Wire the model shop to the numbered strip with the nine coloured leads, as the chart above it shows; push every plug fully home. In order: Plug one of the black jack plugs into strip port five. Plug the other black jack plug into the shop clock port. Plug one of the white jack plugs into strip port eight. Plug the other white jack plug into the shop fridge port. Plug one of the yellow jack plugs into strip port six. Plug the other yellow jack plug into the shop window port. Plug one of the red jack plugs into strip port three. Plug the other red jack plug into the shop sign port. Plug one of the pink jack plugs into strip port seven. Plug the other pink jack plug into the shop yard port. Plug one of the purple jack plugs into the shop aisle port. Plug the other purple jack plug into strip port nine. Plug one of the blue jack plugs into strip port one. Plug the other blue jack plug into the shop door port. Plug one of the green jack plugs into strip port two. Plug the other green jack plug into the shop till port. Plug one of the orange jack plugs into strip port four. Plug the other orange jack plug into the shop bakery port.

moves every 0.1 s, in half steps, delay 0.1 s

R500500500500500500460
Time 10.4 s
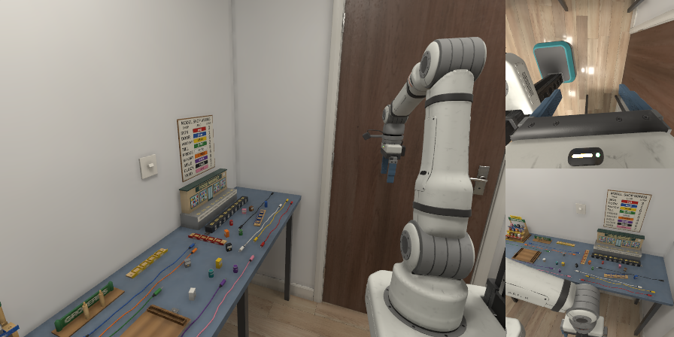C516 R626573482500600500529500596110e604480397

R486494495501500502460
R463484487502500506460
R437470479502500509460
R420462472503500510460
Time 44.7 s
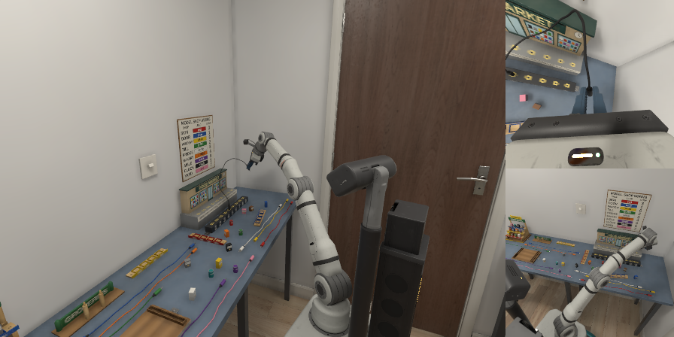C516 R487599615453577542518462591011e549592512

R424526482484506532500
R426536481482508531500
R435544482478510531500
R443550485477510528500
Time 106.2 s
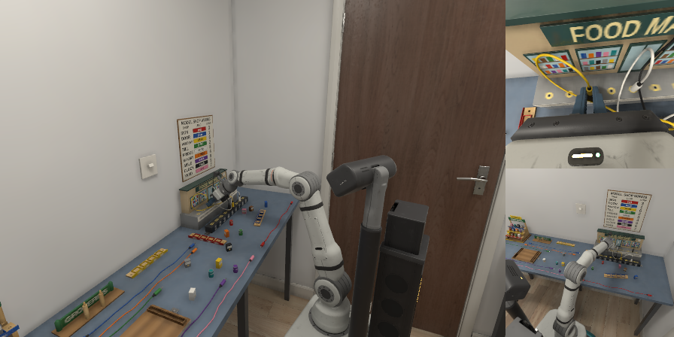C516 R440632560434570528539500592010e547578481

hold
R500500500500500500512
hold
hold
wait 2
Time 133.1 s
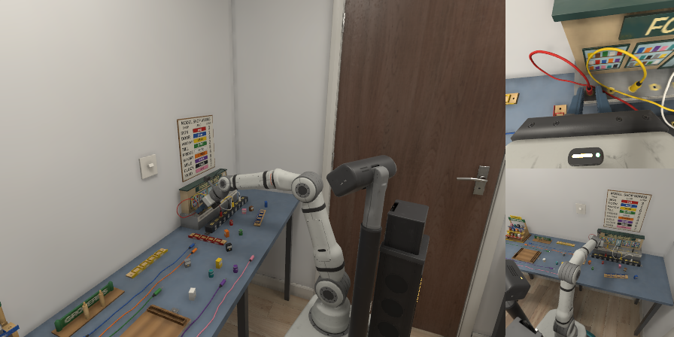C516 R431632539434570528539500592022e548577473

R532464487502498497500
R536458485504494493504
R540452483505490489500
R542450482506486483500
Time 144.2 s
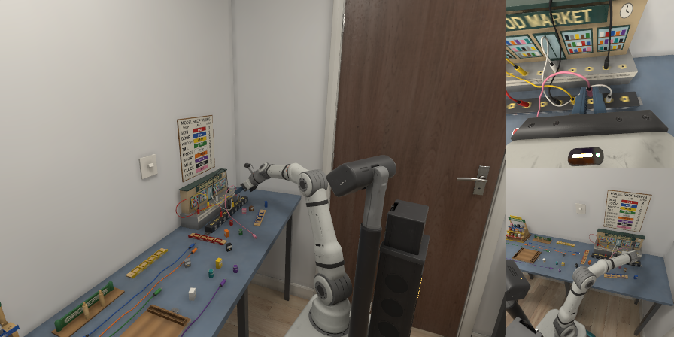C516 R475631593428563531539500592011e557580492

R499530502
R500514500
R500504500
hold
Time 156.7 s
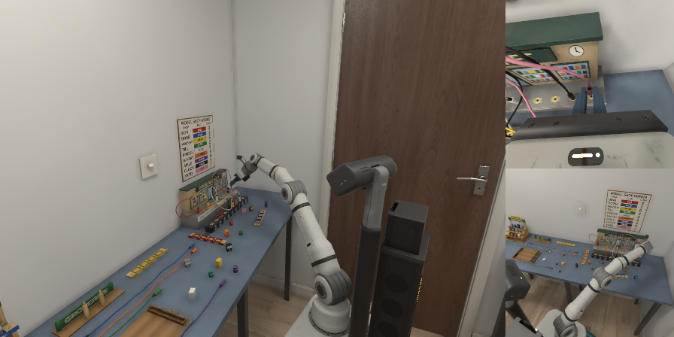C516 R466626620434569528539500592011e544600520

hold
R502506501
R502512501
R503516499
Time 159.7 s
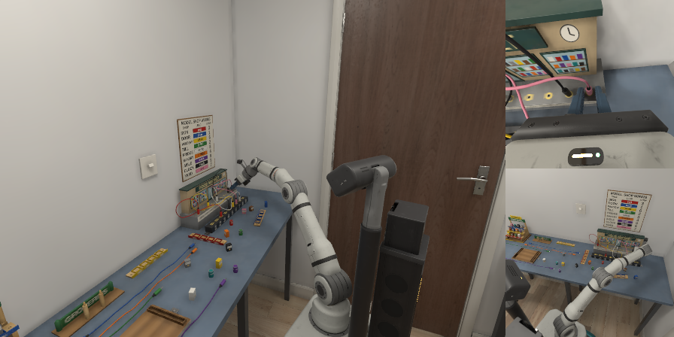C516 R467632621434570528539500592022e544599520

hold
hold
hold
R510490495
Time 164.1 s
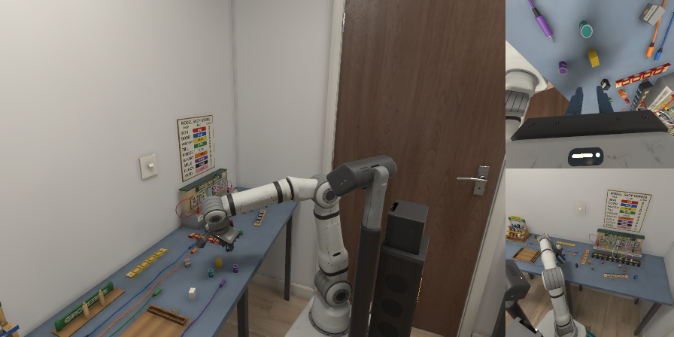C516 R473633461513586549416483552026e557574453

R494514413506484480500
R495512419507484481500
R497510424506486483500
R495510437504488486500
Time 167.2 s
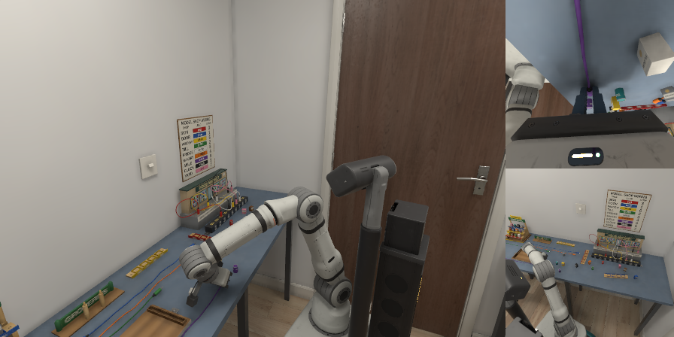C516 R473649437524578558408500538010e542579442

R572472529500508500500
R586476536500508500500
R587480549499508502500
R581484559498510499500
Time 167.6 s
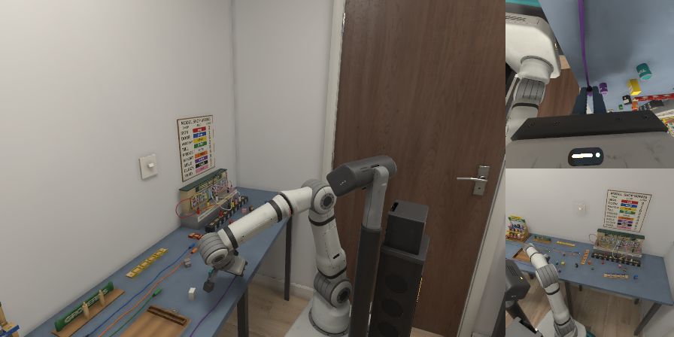C516 R486644442526578557409500542010e553575447

R571488571498510499500
R559490583500510500500
R549492593500510500500
R542494598500510500500
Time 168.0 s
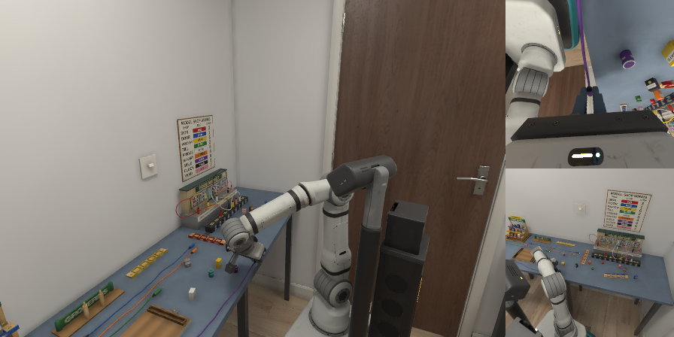C516 R503641460530579553413500550010e573572457

R541494600499510502500
R541494600499508502500
R541494602500508500500
R539494601502508501500
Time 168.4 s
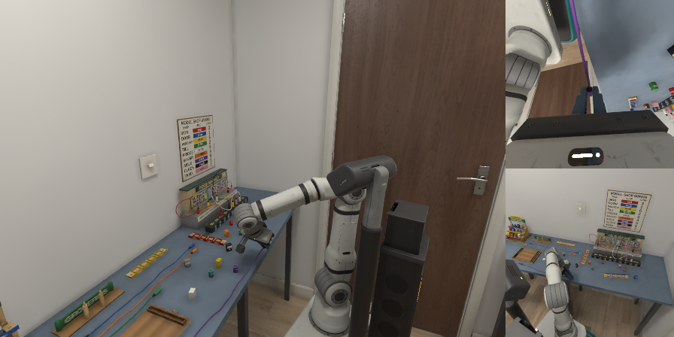C516 R512640481533580549417500556010e585573458

R539494601502510501500
R539494601502508501500
R539494601500508500500
R541494602500508500500
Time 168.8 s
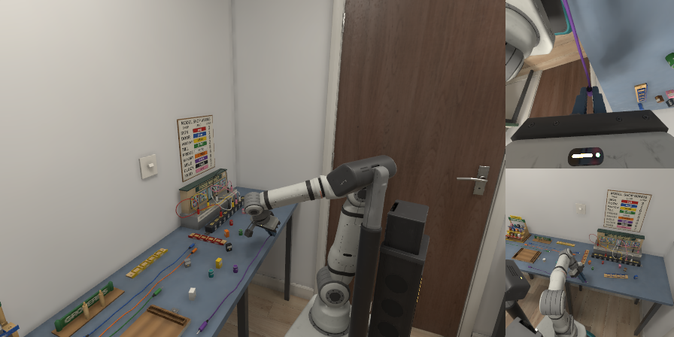C516 R521640503536581547421500561010e589573453

R539494601500510500500
R539494601502510501500
R538494603502508501500
R540492604500508500500
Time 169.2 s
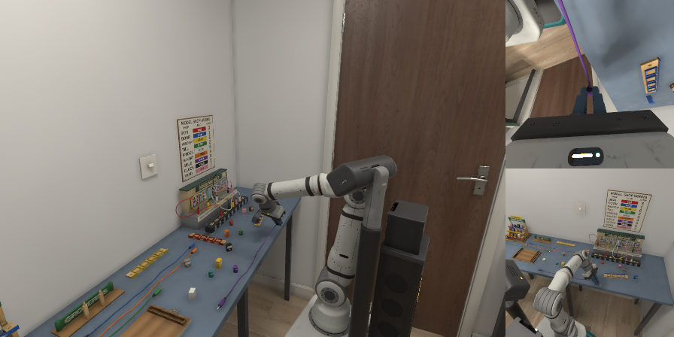C516 R530639524539582543426500567010e584573450

R540492604501508498500
R538494603502508501500
R532490602501510503500
R528486601500512507500
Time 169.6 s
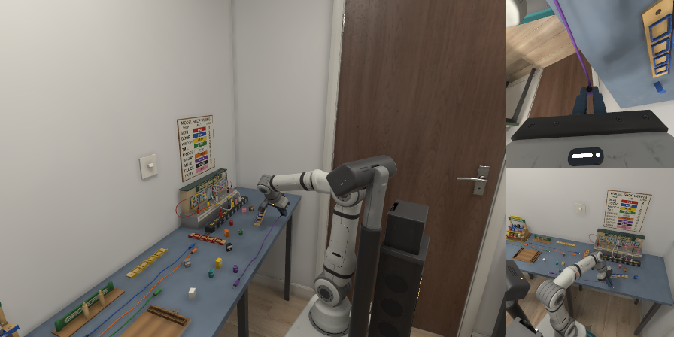C516 R539637546541582539431500572010e575572455

R516480601499512513500
R506472599497514519500
R493466596495516526500
R488464592495518530500
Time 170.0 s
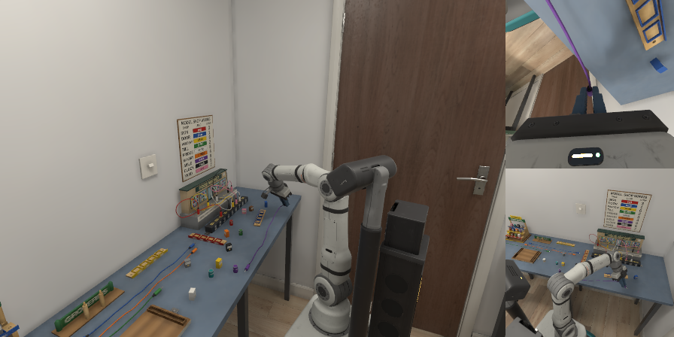C516 R542633567535588533439494579010e568573469

R487462591497518531500
R485462593497518531500
R484460592496518533500
R483462589496518533500
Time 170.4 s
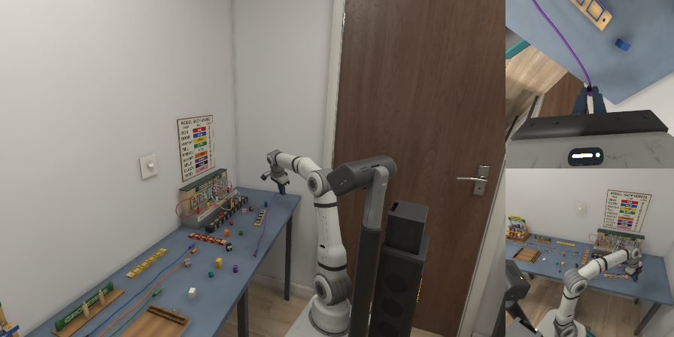C516 R539624586517595526453485587010e562577487

R479464584496518533500
R473466575496520533500
R459472559496520533500
R442480539496518533500
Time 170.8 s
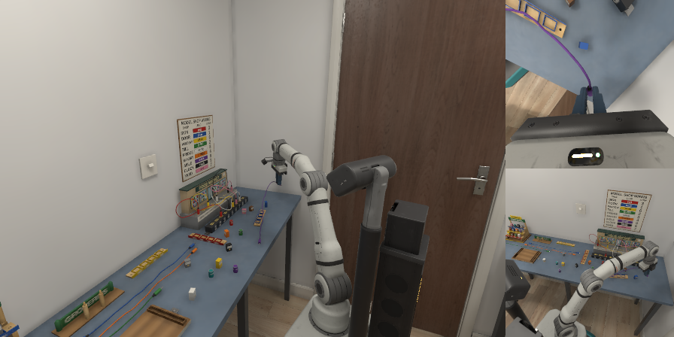C516 R534617604497598521471479593010e560586506

R423488517496518533500
R408492498496518533500
R402494489496518533500
R400496486493518533500
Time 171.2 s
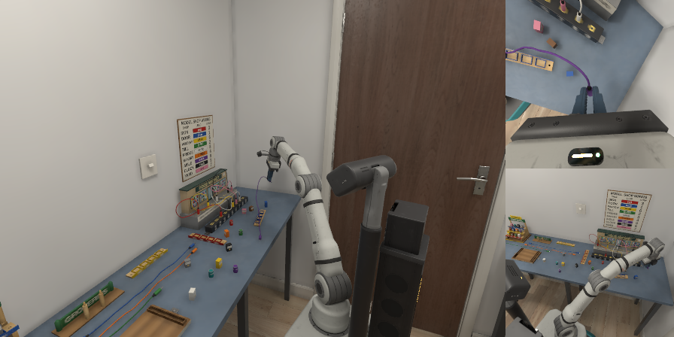C516 R520615607479596520487477596010e557589511

R398498485493520533500
R398498485494520534500
R400496486496518533500
R400496486496518533500
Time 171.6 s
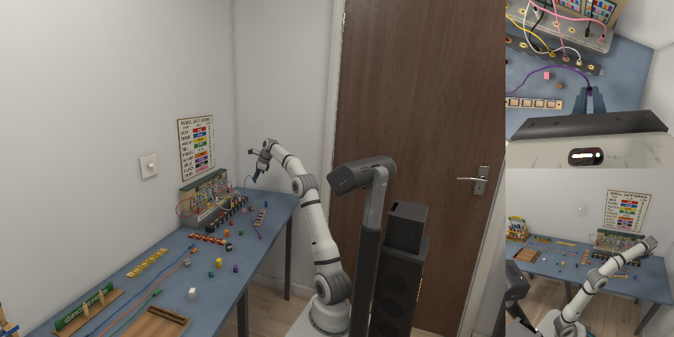C516 R498614604460589520506481598010e554588509

R398496485494518534500
R400496486494518534500
R405500489494518532500
R411508490494518532500
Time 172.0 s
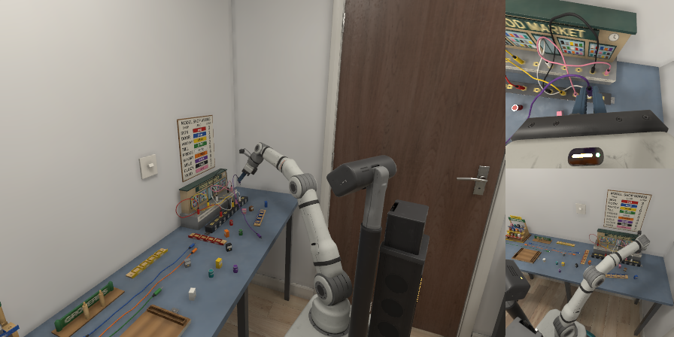C516 R474613601440576524525490596010e549587505

R426518493496516528500
R443528497498514522500
R464538501499510516500
R480542501498506511500
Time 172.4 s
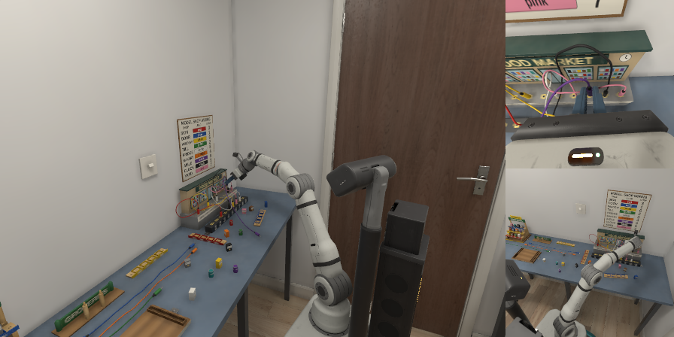C516 R459618600430565529537498593010e547587502

R492536502
R497528501
R500516500
hold
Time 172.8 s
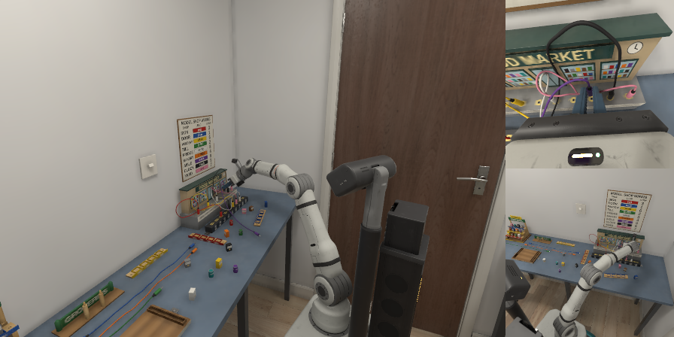C516 R457625600428563530539500592010e547587502

hold
hold
hold
hold
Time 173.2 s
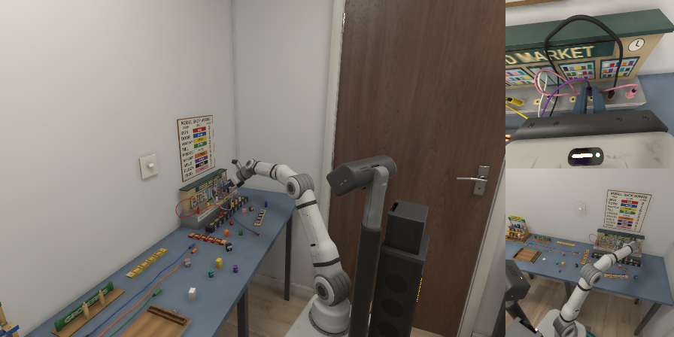C516 R457625600429563530539500592010e547587502

R500506500
R502514501
R502520501
R502520501
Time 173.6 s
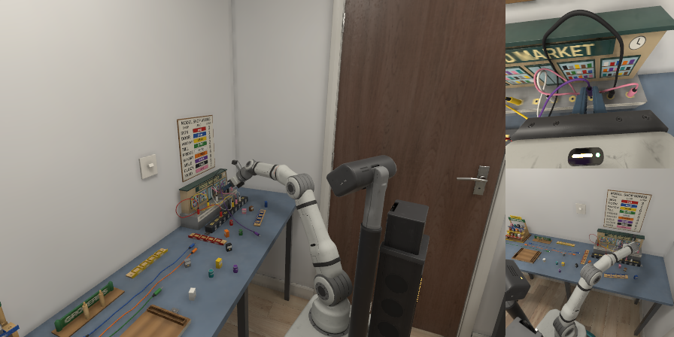C516 R457627600429563530539500592010e547587502

R500522500
R499526502499500497500
R497532501
R497532501497500493500
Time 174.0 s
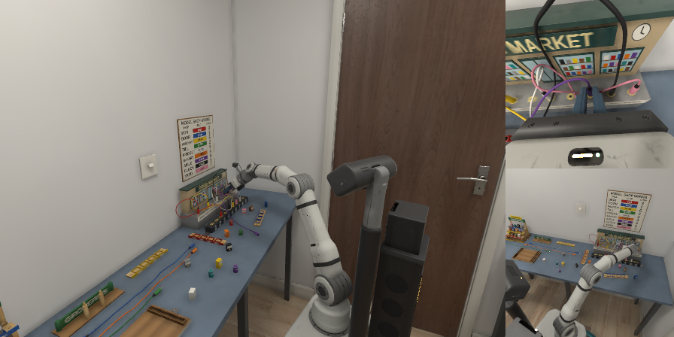C516 R458630600428563530539500592010e547587502

hold
hold
R499516502497498498500
R499506502498498499500
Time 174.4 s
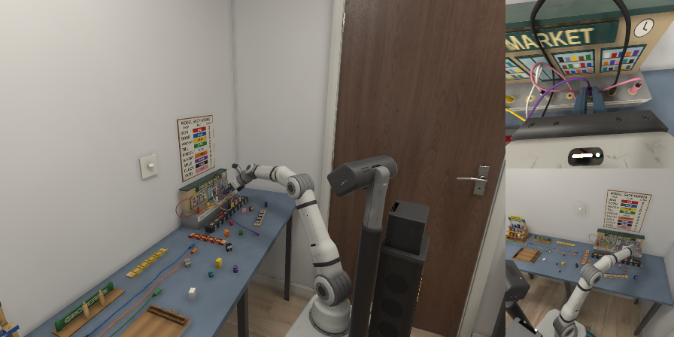C516 R458631600429563531539499592010e547587502

R499504502500500500500
hold
hold
R499500502
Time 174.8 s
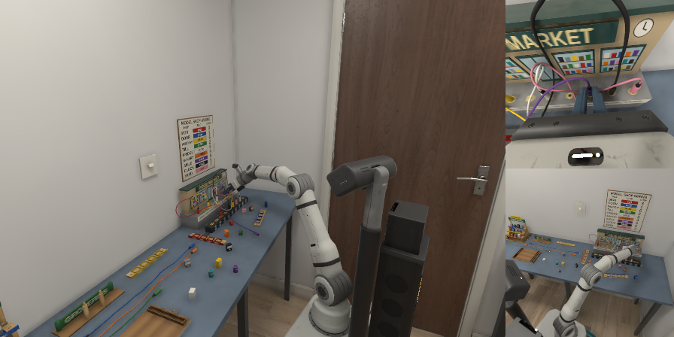C516 R458631600428563530539500592010e547587502

R500496500
R500492500
R500490500
R500490500
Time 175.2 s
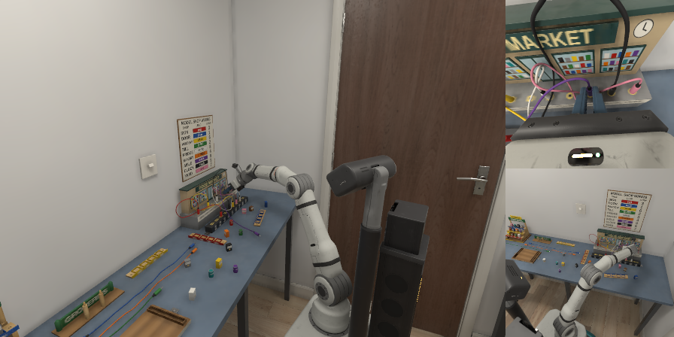C516 R458631600429563530539500592010e547587502

hold
hold
hold
hold
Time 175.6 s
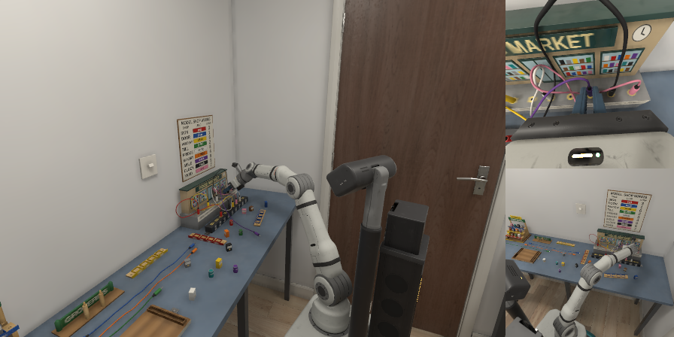C516 R457630600428563530539500592010e547587502

R500498500500500500510
R500498500500500500509
hold
hold
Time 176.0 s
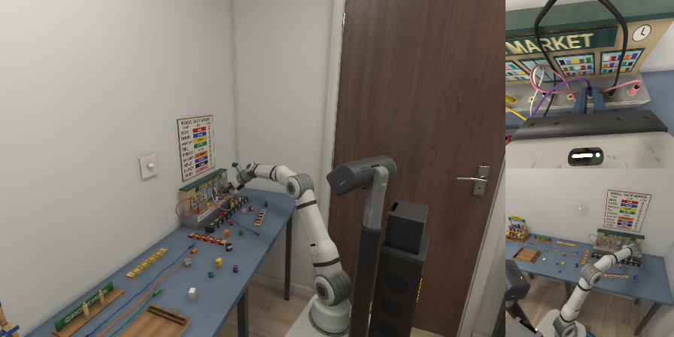C516 R457629600428563530539500592019e547587502

hold
R506504499
R509508497
R509514497
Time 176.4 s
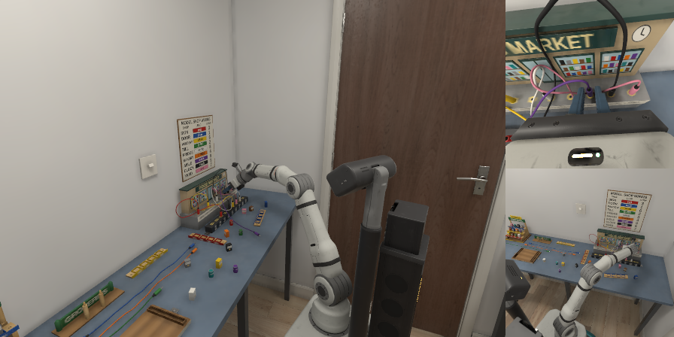C516 R458630600428563530539500592019e547586502

R503518499
R493514503
R485508505
R480504506
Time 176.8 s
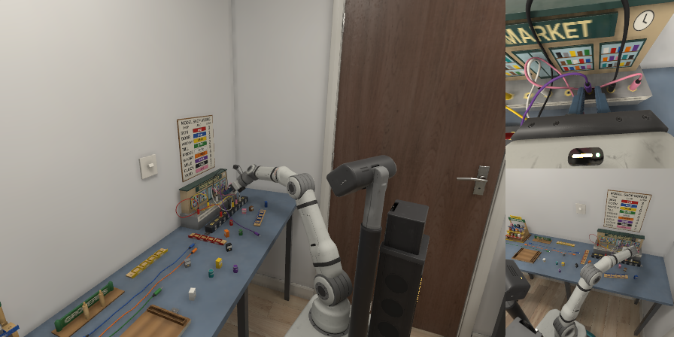C516 R458633600428563530539500592019e547586502

R477502509
R478496508
R481488507
R489482502
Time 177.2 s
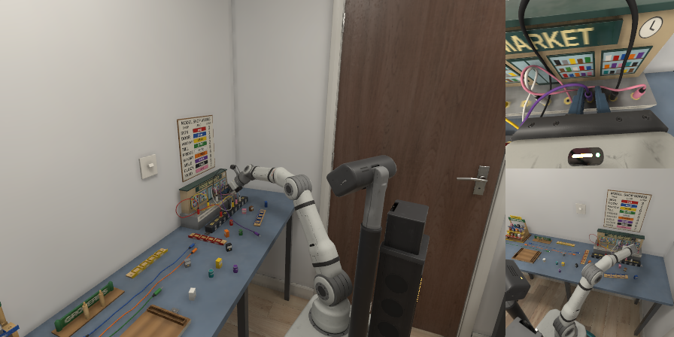C516 R454633602429563530539500592019e544589505

R498480499
R509486497
R519498493
R522504492
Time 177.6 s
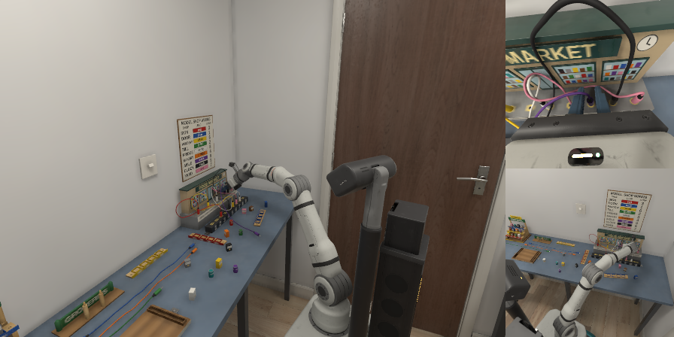C516 R454630602428563530539500592019e544589504

R520504491
R513502494
hold
hold
